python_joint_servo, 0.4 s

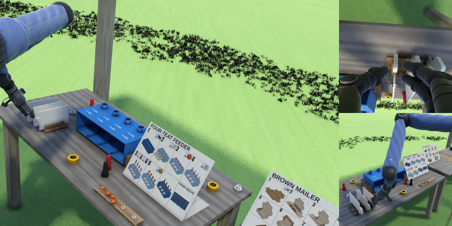R joints 95 -5 -129 101 -71 -25 135, 706 77 135, 45 -23 -86, 44 90 0, 26, tips 0 -25 177, 15 23 178, -15 23 178. Torso joints 879. Base. Camera -798 -1081 1093, 88 22 -43, 31 -94 14
arm.servo_j([1.652, -0.092, -2.255, 1.758, -1.246, -0.440, 2.358])
arm.gripper.move(0.026)
arm.move_thumb(0.000, -0.025, 0.177)
arm.move_index(0.015, 0.023, 0.178)
arm.move_middle(-0.015, 0.023, 0.178)
torso.move(0.879)
base.move(0.000, 0.000, 0.000)

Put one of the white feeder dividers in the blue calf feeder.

arm.servo_j([1.607, -0.082, -2.290, 1.687, -1.192, -0.466, 2.290])
arm.move_thumb(0.000, -0.025, 0.176)
arm.move_index(0.015, 0.024, 0.178)
arm.move_middle(-0.015, 0.024, 0.179)
torso.move(0.881)
base.move(0.000, 0.000, 0.001)
